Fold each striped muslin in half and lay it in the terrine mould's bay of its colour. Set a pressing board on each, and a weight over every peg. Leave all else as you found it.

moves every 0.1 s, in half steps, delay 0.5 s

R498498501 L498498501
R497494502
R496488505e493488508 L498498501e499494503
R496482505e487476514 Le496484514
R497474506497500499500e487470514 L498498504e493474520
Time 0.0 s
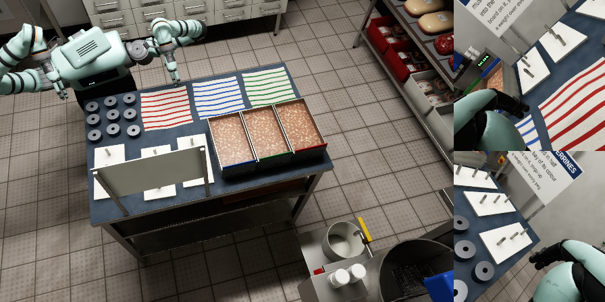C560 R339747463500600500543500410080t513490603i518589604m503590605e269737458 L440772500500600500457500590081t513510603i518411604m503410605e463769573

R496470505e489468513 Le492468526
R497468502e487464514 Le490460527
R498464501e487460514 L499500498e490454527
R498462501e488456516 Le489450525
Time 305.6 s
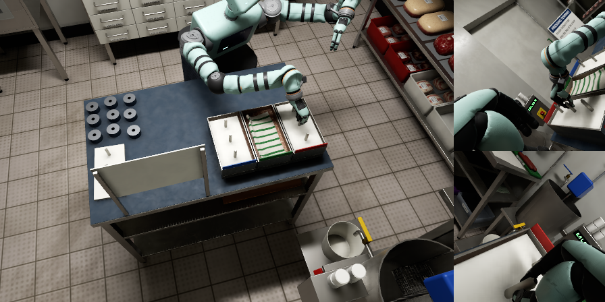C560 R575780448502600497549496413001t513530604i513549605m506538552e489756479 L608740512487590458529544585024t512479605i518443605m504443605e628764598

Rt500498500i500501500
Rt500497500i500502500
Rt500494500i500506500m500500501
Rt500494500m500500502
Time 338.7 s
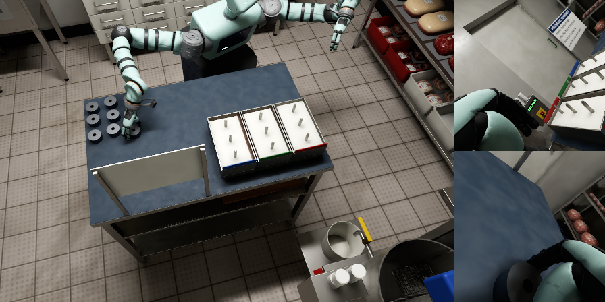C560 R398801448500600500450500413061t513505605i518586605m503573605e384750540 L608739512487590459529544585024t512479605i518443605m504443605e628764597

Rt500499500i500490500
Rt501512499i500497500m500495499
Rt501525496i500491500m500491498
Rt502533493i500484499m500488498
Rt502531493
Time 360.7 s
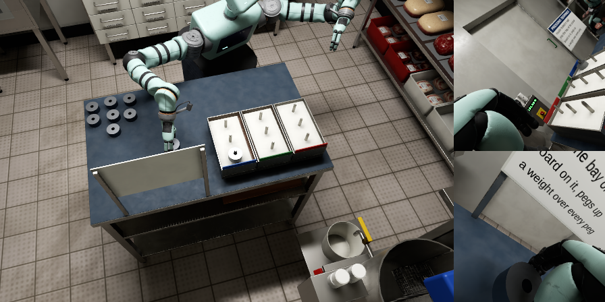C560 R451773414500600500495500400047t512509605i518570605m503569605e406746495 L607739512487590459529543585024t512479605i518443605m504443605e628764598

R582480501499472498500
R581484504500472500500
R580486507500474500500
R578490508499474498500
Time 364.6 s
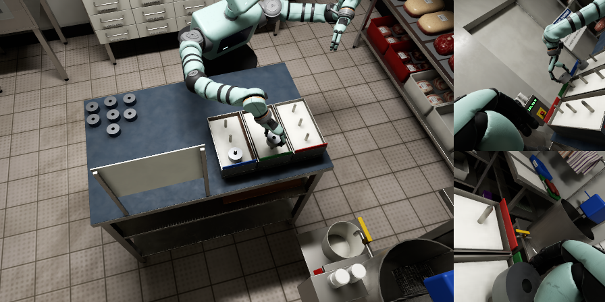C560 R544769419501600500581500442047t512509605i518570605m503569605e468749474 L608740512487590459529544585024t512479605i518443605m504443605e628764598

R498504504
R498504504
R498504504
R498504504
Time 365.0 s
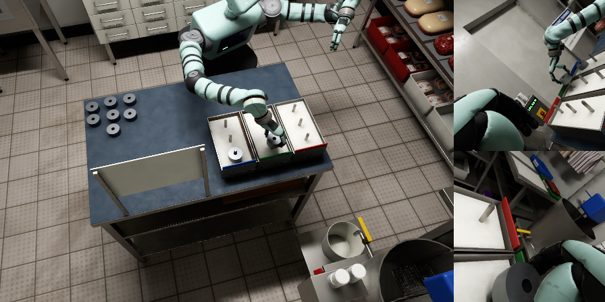C560 R545771419501600500581500442047t512509605i518570605m503569605e468750474 L608740512487590459529544585024t512479605i518443605m504443605e628764598

R498504504
R498504504
R496504505
R496504505
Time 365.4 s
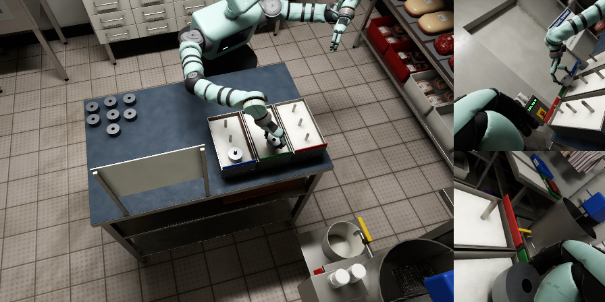C560 R545774419501600500581500442047t512509605i518570605m503569605e467751473 L608740512487590459529544585024t512479605i518443605m504443605e628764598

R497504502
R497504502
R498504504
R498504504
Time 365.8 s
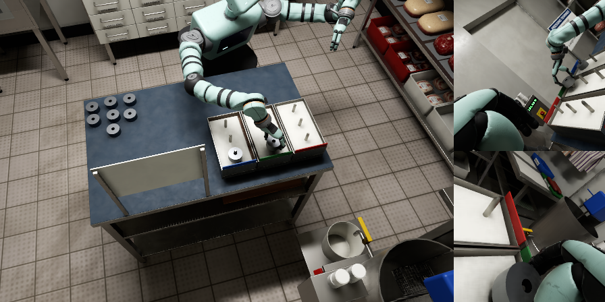C560 R545776419501600500581499442047t512509605i518570605m503569605e467752473 L608740512487590459529544585024t512479605i518443605m504443605e628764598

R498504504
R498504504
R498504504
R498504504
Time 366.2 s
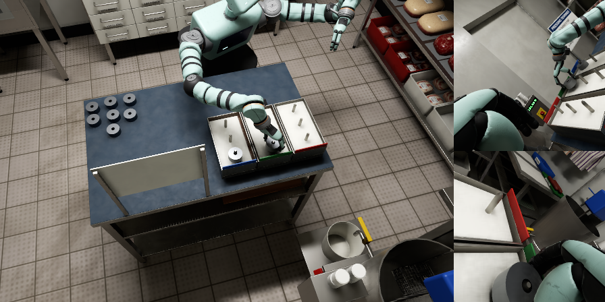C560 R545779419501600500581500442047t512509605i518570605m503569605e465754473 L608740512487590459529544585024t512479605i518443605m504443605e628764598

R498502504
R498502504
R498500504
R498500504
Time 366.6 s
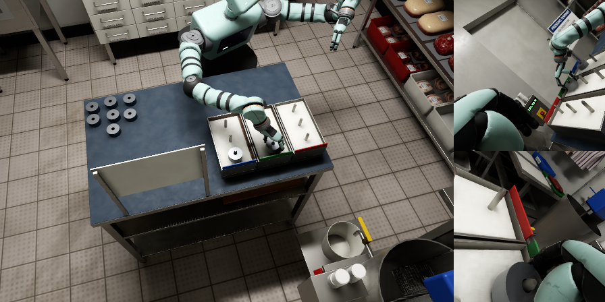C560 R545781419501600500581500442047t512509605i518570605m503569605e465755472 L608740512487590459529544585024t512479605i518443605m504443605e628764598

hold
R498494501t504531492
hold
hold
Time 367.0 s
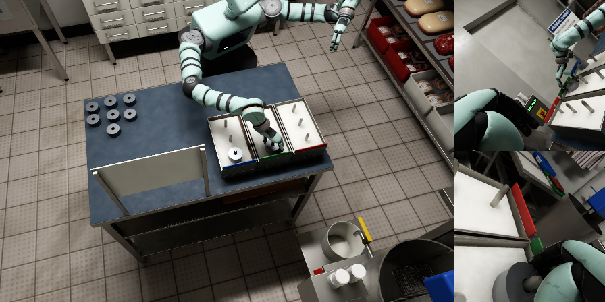C560 R545783419501600500581499442047t512509605i518570605m503569605e464756472 L608740512487590459529544585024t512479605i518443605m504443605e628764598

hold
hold
hold
R498496504
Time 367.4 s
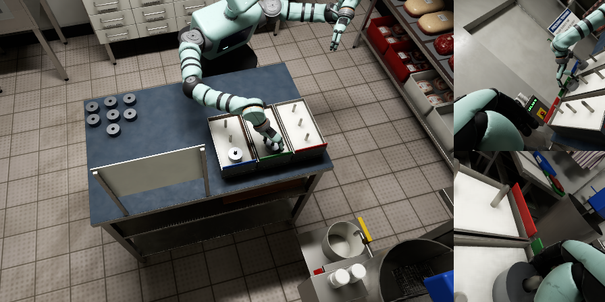C560 R545783420501600500582500442047t513509605i518570605m503569605e465756472 L608740512487590459529544585024t512479605i518443605m504443605e628764598

R498500504t501523496i499483498m501493499
Rt500508500i499494500m500497500
Rt500499500i500501500m500501500
Rt500499500i500501500m500501500
Rt500499500i500502500m500502500
Rt500499500i500502500m500503500
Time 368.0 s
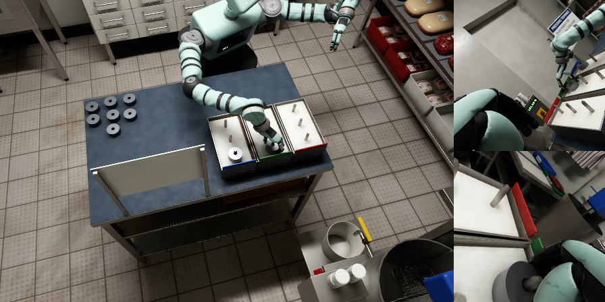C560 R545783420501600500581499442047t514509604i518570605m504569605e465756472 L608740512487590458529544585024t512479605i518443605m504443605e628764598

Rt500494500i500505500m500506500
Rt500493500i500507500m500506500
Rt499496500i500504500
Ri500499500m500504500
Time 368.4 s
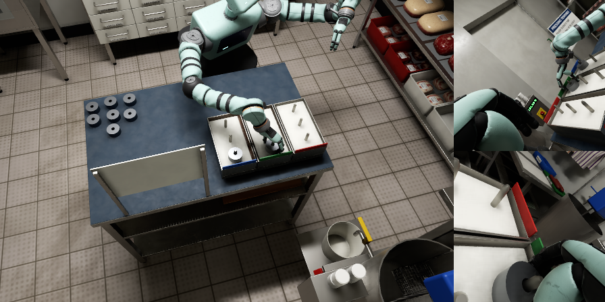C560 R545783420501600500581500442052t514506605i517572605m503570605e465756472 L608740512487590459529544585024t512479605i518443605m504443605e628764598

Rt499501500i500498500
Rm500504500
hold
Rt500501500m499504499
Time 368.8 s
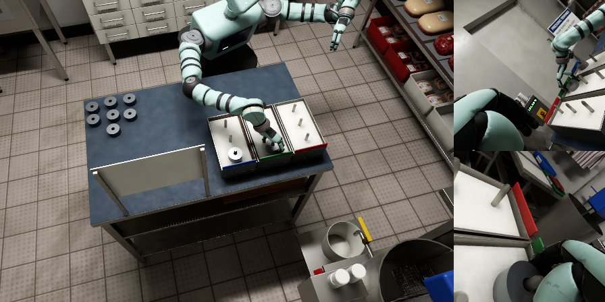C560 R545783420501600500582499442063t514501605i518578606m504575605e465756472 L608740512487590458529544585024t512479605i518443605m504443605e628764598

hold
Rm499504499
R498492501
R498486501
R498478501m499504500
R498468501m499504500
R498460501
R497456502m500499500
R490456503499502498500m500497500
R480464505498508501500t500501500m501499500
